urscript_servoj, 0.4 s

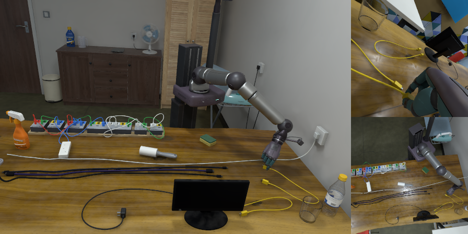R joints 2 78 38 57 97 -74 -72, 689 50 828, -13 -8 -99, 50 -87 0, 0, tips 15 36 124, 16 57 126, 7 45 63, -10 42 56, -22 41 51. Torso joints 735. Base. Camera 1424 -1006 1647, -77 47 -43, 49 87 7
servoj([0.0401, 1.3611, 0.6570, 0.9904, 1.6978, -1.2930, -1.2504])
rq_move(255)
set_thumb([0.015, 0.036, 0.124])
set_index([0.016, 0.057, 0.126])
set_middle([0.007, 0.045, 0.063])
set_ring([-0.010, 0.042, 0.056])
set_little([-0.022, 0.041, 0.051])
set_torso([0.735])
set_base([0.000, 0.000, 0.0000])

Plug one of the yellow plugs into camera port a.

servoj([0.2066, 1.1052, 0.6841, 1.4340, 1.7082, -1.2642, -1.1013])
set_thumb([0.017, 0.053, 0.118])
set_index([0.019, 0.039, 0.118])
set_ring([-0.010, 0.043, 0.056])
set_little([-0.021, 0.041, 0.051])
